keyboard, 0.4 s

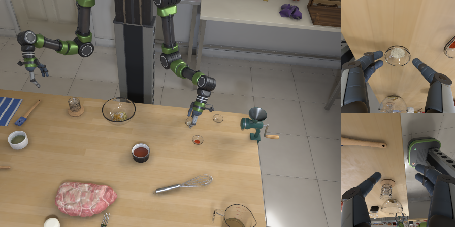R -652 1280 1397, 26 97 -4, 15 0 99, 74, tips 0 -46 145, 12 44 146, -12 45 147. L 178 1373 1215, -25 97 3, -8 1 -100, 63, tips 0 40 145, 12 -40 146, -12 -40 147. Base. Camera 1412, 4 74 68, 100 -5 0

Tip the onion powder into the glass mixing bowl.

L> d1 f6 x24 thumb 0 -4 0 index 0 4 0 middle 0 5 0
